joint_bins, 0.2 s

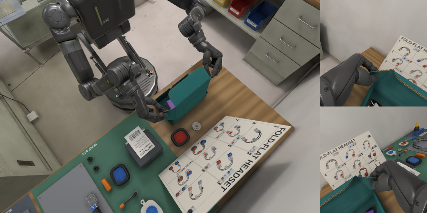R joints 49 14 -21 111 5 -82 93, 642 -131 960, 61 58 -53, 69 -72 0, 0, tips 14 41 124, 24 53 126, 7 56 126, -10 40 61, -21 40 55. L joints 65 36 -48 111 17 -77 120, 641 135 959, 61 -58 -54, -69 -73 0, 0, tips 14 -40 124, 24 -51 126, 6 -55 126, -10 -40 61, -21 -39 55. Torso joints 189. Base. Camera 799 -266 1581, -28 21 -94, 64 77 -2

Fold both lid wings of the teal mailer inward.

126 122 106 134 89 117 167 0 128 128 128 128 127 128 128 128 128 128 128 127 128 128 127 125 111 119 133 92 100 156 0 128 128 128 128 129 128 128 128 128 128 128 127 127 128 127 128 128 128 128
